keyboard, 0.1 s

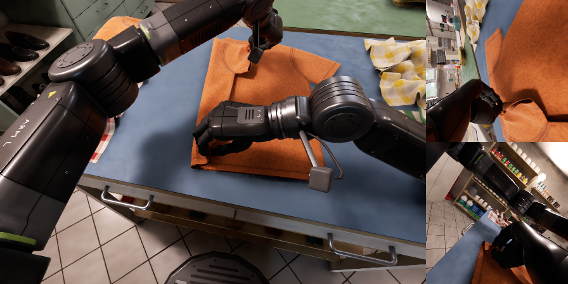R -15 340 207, -44 90 8, -89 -44 12, 0, tips 15 42 122, 21 57 125, 4 58 124, -12 54 121, -28 56 109. L 107 331 546, -28 76 58, -96 -20 -21, 0, tips 17 -47 121, 21 -59 126, 4 -51 124, -12 -49 122, -27 -51 109. Base. Head 9 46. Camera 1237, -2 83 56, 100 3 0

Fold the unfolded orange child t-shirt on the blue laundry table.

R> a1 x1 L> a1 B 0 0 0.1
